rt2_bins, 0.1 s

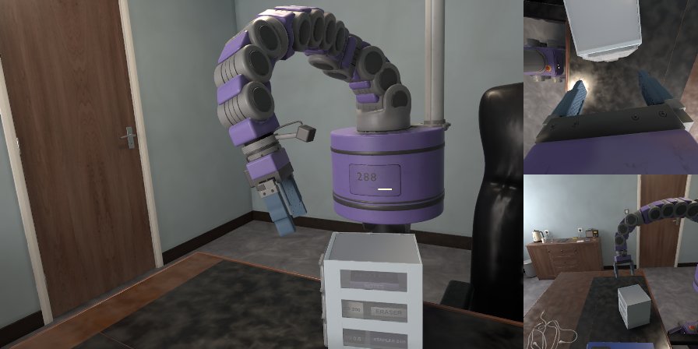R 651 -28 217, -7 33 -94, 97 22 1, 94. Camera 1249 265 430, -85 -50 -19, -49 87 -8

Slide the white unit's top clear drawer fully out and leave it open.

0 128 129 126 128 129 128 0
